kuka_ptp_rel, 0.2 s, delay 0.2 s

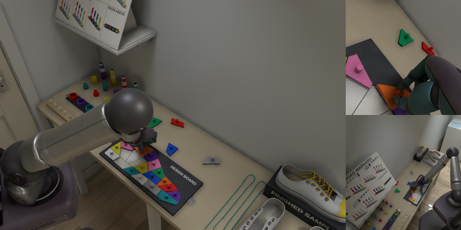R joints 27 57 45 125 23 -21 -75, 433 161 44, 0 0 -100, 72 70 0, 1, tips 15 34 125, 16 56 127, 6 45 64, -10 42 57, -22 42 52. Torso joints 726. Camera 208 -582 955, 31 65 -69, 90 -43 1

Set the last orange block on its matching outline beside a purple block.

PTP_REL {A1 0.04, A2 1.29, A3 -0.30, A4 -0.70, A5 -0.95, A6 -0.22, A7 -0.23}
GRIP(0.0)
